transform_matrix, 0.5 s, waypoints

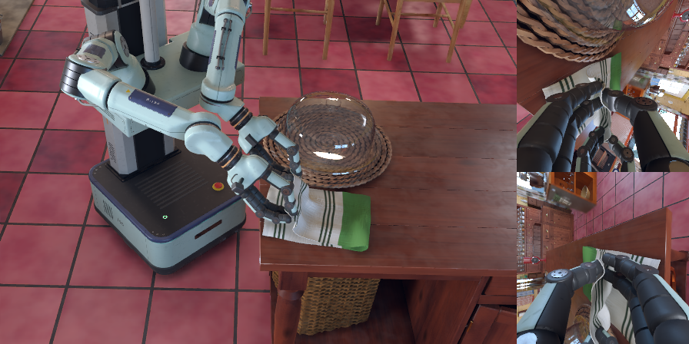R 897 -244 954, 74 34 -58, -44 -41 -80, 0, tips 0 -9 177, 15 8 178, -15 8 179. L 802 -131 952, 77 28 -57, 44 42 80, 0, tips 0 7 177, 15 -10 179, -15 -7 179. Camera 1575 -1018 2022, -52 52 -68, 67 74 4
right matrix: 0.511 -0.440 0.739 0.897 -0.845 -0.414 0.338 -0.244 0.157 -0.797 -0.583 0.954; gripper: 0.000; thumb: 0.000 -0.009 0.177; index: 0.015 0.008 0.178; middle: -0.015 0.008 0.179
left matrix: -0.462 0.441 0.770 0.802 0.865 0.417 0.280 -0.131 -0.197 0.795 -0.574 0.952; gripper: 0.000; thumb: 0.000 0.007 0.177; index: 0.015 -0.010 0.179; middle: -0.015 -0.007 0.179

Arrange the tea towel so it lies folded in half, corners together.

right matrix: 0.513 -0.491 0.704 0.876 -0.840 -0.454 0.297 -0.258 0.174 -0.744 -0.646 0.928; thumb: 0.000 -0.003 0.174; index: 0.015 0.003 0.177; middle: -0.015 0.003 0.176
left matrix: -0.463 0.496 0.735 0.781 0.859 0.453 0.236 -0.145 -0.216 0.741 -0.636 0.927; thumb: 0.000 0.001 0.175; index: 0.015 -0.004 0.177; middle: -0.015 -0.002 0.176
